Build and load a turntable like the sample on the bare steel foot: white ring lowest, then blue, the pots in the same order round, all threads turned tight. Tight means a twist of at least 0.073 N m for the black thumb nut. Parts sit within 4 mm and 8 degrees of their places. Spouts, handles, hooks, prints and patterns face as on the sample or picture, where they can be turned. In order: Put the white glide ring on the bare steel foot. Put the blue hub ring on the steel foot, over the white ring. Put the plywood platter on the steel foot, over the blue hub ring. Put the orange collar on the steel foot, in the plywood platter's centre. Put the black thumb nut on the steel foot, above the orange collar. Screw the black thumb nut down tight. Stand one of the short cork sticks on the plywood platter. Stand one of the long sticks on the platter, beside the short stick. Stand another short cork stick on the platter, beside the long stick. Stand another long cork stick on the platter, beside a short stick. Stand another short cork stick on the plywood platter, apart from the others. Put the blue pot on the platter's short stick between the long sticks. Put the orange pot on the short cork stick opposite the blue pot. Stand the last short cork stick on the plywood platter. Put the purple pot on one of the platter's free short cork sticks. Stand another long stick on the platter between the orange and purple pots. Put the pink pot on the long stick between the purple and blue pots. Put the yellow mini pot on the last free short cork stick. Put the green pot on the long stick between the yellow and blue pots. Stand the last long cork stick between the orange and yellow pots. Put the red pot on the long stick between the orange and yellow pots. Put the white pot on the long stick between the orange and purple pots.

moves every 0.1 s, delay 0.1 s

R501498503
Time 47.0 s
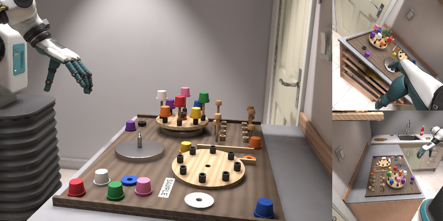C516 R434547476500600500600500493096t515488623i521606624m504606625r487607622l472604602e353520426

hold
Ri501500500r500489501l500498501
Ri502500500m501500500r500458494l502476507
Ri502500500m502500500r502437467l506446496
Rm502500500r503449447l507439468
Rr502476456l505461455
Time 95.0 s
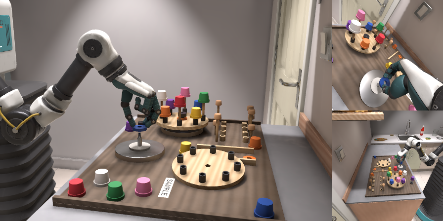C516 R485566456500600500599501515021t515529624i524562625m506567625r490543556l478542551e405570466

R499505501
R499506501
R499505501
R499505501
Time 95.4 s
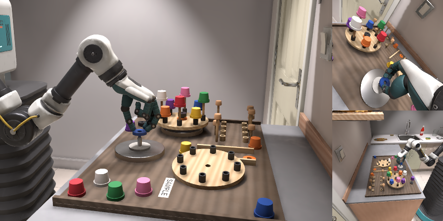C516 R485569456500600500599501515021t515529624i524562625m506567625r490543556l478542551e404571466

R499505501
R499504501
R499504501
R499505501
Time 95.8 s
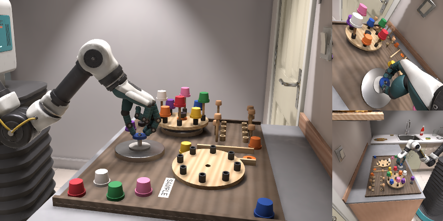C516 R485572456500600500599501515021t515529624i524562625m506567625r490543556l478542551e402572466

R499506501
R499506501
R499506501
R499505501
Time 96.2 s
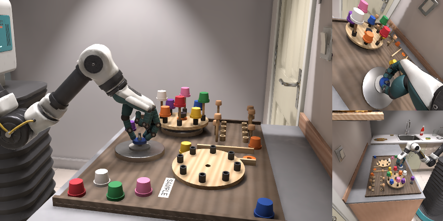C516 R485575456499600500599501515021t515529624i524562625m506567625r490543556l478542551e400573466

R499503501
R499501501i499498499
Rt501504499i499501500m500498499r500499502l500499501
Rt501497500i500506501m500502500r500498506l501498505
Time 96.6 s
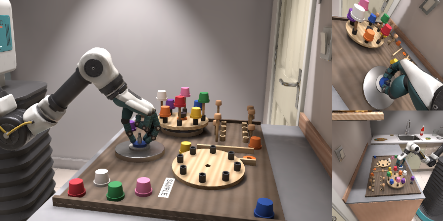C516 R485577456500600499599500515021t515529624i523563624m506567625r490542556l478542551e399574466

Rt500492501i500509501m501505500r501497507l501499506
Rt500491501i501509501m501506500r500499507l501498507
Rm500504500
Ri500502500r500501503
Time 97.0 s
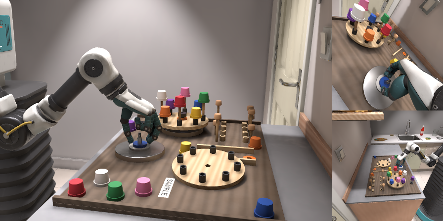C516 R485577456500600499599500515036t515522624i524572626m507573625r490540564l479539559e399574466

R499497501r500500502
R502494497500499499500
R505491491500498497500t500502500i500499500
R511488481502496496500t500507499i500497499m500498499r500500499
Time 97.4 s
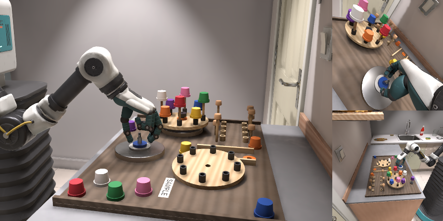C516 R486575454501600499599499516037t515521624i524573626m506573625r490540566l479539559e400573463

R517485472503494494500t500501500i500499500m501500500r499500500
R522485464504491492500t500506499i500497500m500497500r500500499
R525488459505490491500t500498500i500500501m500499500r500500501
R526492456506490491500m500499500
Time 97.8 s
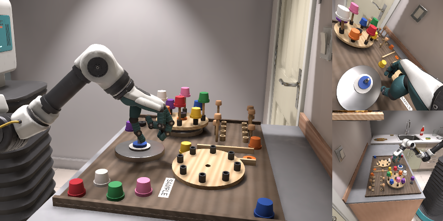C516 R496570439511599506595488528030t515526624i524570626m506571625r490540566l479539559e401566439

R526495456506490492500i500501500
R524499460506490492500
R521501465506492492500
R515502474504494494500
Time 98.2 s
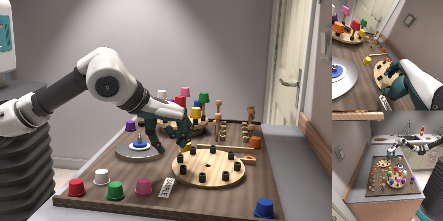C516 R507570421520596517588474539033t515523624i524571626m506571625r490540566l479539559e404555423

R509501484502496496500
R504500494
hold
R499498501
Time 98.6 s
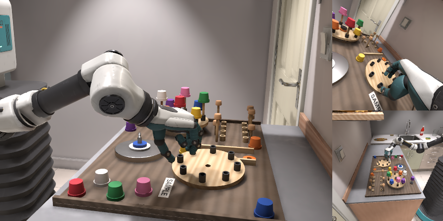C516 R510570416523595520586471542033t515523624i524571626m506571625r490540566l479539559e406551421

hold
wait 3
R499506502
R499515502501500501500
R499518502
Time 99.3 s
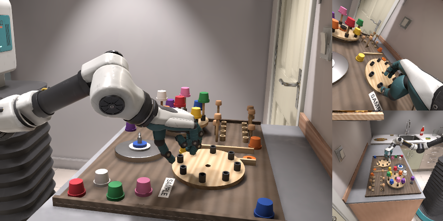C516 R510573416523595520586471542033t515523624i524571626m506571625r490540566l479539559e406552422

R499516502
R499512501
R498508501
R498505501
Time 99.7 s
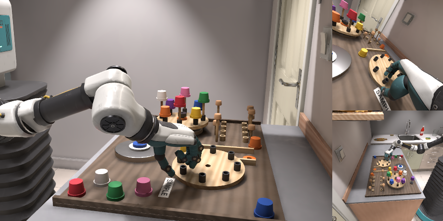C516 R510580416522595521586471542033t515523624i524571626m506571625r490540566l479539559e406554423

R499503501
hold
hold
Rt500504501i500494500m500496501
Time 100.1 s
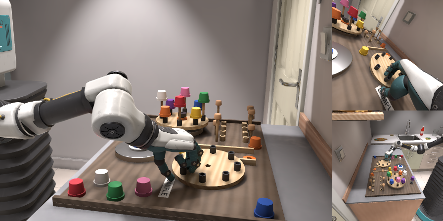C516 R510581417522595521586471542033t515523624i524571626m507571625r490540566l479539559e406554424

hold
Rt500505500i500494500m500495500
Rt500506500i500494500m500494500
Rt500506500i500494500m500494500
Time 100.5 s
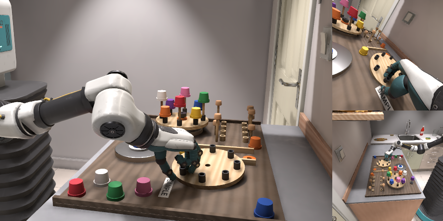C516 R510581417522595521586471542024t515527625i524565626m507567626r490540566l479539559e406554424

Rt500505500i500494500m500494500
Rt500506499i500499499m500494499
Rt500501499m500493499
Rm500494499
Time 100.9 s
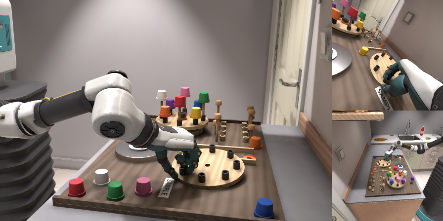C516 R510581417523595521586471542016t515531625i524562626m507563626r490540566l479539559e406554423

Rt500506498i499496499m499497499r500500499
Rt501516495i499492498m499495497r500500497l500501498
Rt502525492i498488497m499491496l501500497
Rt503525491i498488496m499489495r500500497l501501497
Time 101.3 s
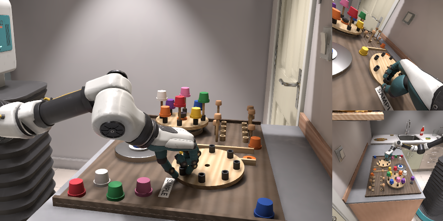C516 R510581417522595521586471542010t515535623i524560625m506561625r490540564l479539558e406554423

Rr500500497l501501498
Ri498488496m500489496r500500497l500500498
Rm500490496r500500497l500500498
Rr500500497l500500498
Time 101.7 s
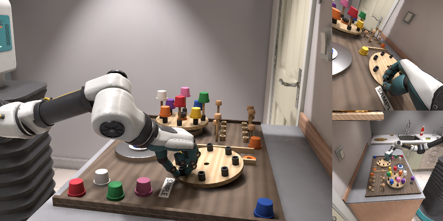C516 R510581416522595521586471542007t515537623i525558625m506559624r490540561l479540555e406554423

hold
R499498501r500501497l500501498
R499496500501500499500
R499493500t504522492i497488496m500490496l500501498
R499490501501500498500
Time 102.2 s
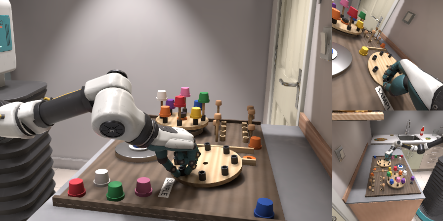C516 R510581416522595521586470541006t514538623i525558625m506559624r490541557l478541552e406553423

R499487502t504521492m500489496r500501499l500501499
R498484502501500498500
R498481501501500498500
R499482501m499489494r499502499
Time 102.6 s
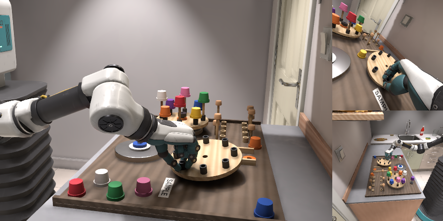C516 R510576416525594522585468541005t514538624i525558626m507559625r490542556l478542551e405553421

R499483501500500499500
R499487501
R499492501
hold
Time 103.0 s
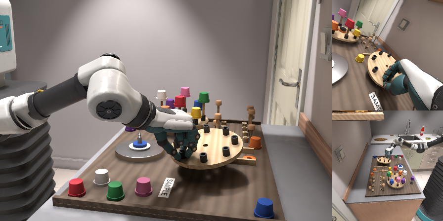C516 R510570416526594522585467541005t514538624i525557626m506559625r490543556l478542551e405552420

hold
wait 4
R495495504
R490493508499500501500
R481489514498500502500
